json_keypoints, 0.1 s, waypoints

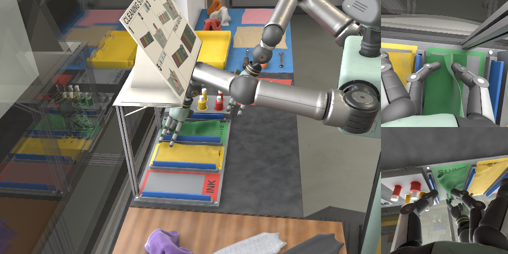R 527 -9 139, 43 15 -89, -19 98 8, 25, tips 0 -22 145, 23 103 129, 0 20 147, -23 101 131. L 779 103 35, 46 9 -89, 20 -98 1, 20, tips 0 23 145, 23 -102 129, 0 -15 147, -23 -102 130. Base. Camera 142 1447 1097, 30 -76 -58, -94 -33 -7
{"right": {"points": [475.5, -27.2, 246.1, 531.5, -30.8, 137.7, 523.2, 13.1, 141.2], "thumb": [0.0, -22.0, 144.7], "index": [23.0, 102.6, 128.9], "middle": [0.0, 20.5, 146.7], "ring": [-23.0, 100.7, 130.9]}, "left": {"points": [723.7, 92.8, 141.0, 782.5, 83.4, 34.9, 774.7, 122.6, 34.6], "thumb": [0.0, 23.0, 145.2], "index": [23.0, -102.3, 129.3], "middle": [0.0, -14.6, 146.6], "ring": [-23.0, -102.1, 129.7]}, "base": [0.0, 0.0, 0.000]}

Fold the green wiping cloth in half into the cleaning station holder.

{"right": {"points": [475.0, -27.7, 245.7, 531.6, -31.1, 137.6, 523.0, 13.8, 141.4], "thumb": [0.0, -22.1, 144.9], "index": [23.0, 101.5, 129.6], "middle": [0.0, 20.8, 146.2], "ring": [-23.0, 103.6, 128.0]}, "left": {"points": [724.7, 93.8, 140.7, 783.1, 83.6, 34.5, 775.2, 123.3, 34.0], "thumb": [0.0, 22.5, 145.1], "index": [23.0, -102.6, 129.0], "middle": [0.0, -15.7, 146.4], "ring": [-23.0, -103.8, 127.8]}, "base": [-0.6, -0.3, 0.000]}
